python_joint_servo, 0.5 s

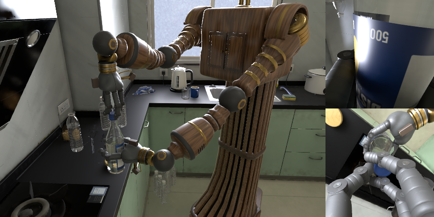R joints 67 -17 43 -7 -111 -74, 721 -54 394, 0 1 -100, 6 100 1, 24, tips 0 -17 145, 23 -13 139, 0 25 148, -23 -13 139. L joints 45 -10 21 -81 58 -29, 739 -89 244, 44 -90 0, 90 44 1, 18, tips 0 34 143, 23 -1 146, 0 -2 146, -23 -2 146. Torso joints 930. Camera 1058 611 714, -60 -70 -39, -76 65 -1
right.servo_j([1.165, -0.292, 0.757, -0.115, -1.931, -1.285])
right.gripper.move(0.024)
right.move_thumb(0.000, -0.017, 0.145)
right.move_index(0.023, -0.013, 0.139)
right.move_middle(0.000, 0.025, 0.148)
right.move_ring(-0.023, -0.013, 0.139)
left.servo_j([0.778, -0.170, 0.363, -1.414, 1.004, -0.510])
left.gripper.move(0.018)
left.move_thumb(0.000, 0.034, 0.143)
left.move_index(0.023, -0.001, 0.146)
left.move_middle(0.000, -0.002, 0.146)
left.move_ring(-0.023, -0.002, 0.146)
torso.move(0.930)

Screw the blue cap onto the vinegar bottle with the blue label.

right.servo_j([1.160, -0.296, 0.775, -0.118, -1.944, -1.266])
right.gripper.move(0.010)
right.move_thumb(0.000, 0.005, 0.135)
right.move_index(0.023, -0.012, 0.139)
right.move_middle(0.000, -0.012, 0.131)
right.move_ring(-0.023, -0.012, 0.139)
left.servo_j([0.731, -0.175, 0.453, -1.443, 0.980, -0.466])
left.gripper.move(0.092)
left.move_thumb(0.000, 0.067, 0.144)
left.move_index(0.023, -0.048, 0.146)
left.move_middle(0.000, -0.048, 0.146)
left.move_ring(-0.023, -0.047, 0.146)
